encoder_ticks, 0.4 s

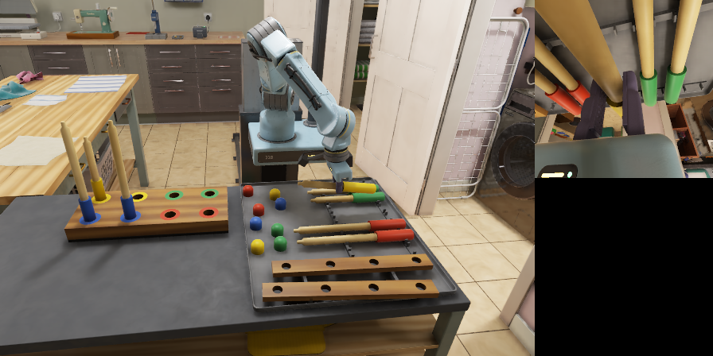R joints 20 47 44 96 -47 57 -71, 597 94 954, 0 13 -99, -100 0 0, 18. Torso joints 547. Base. Camera 1456 -220 1478, -86 11 -49, 12 99 1
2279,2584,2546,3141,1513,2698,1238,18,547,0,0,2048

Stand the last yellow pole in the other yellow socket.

2302,2504,2470,3173,1422,2780,1191,0,547,0,0,2048
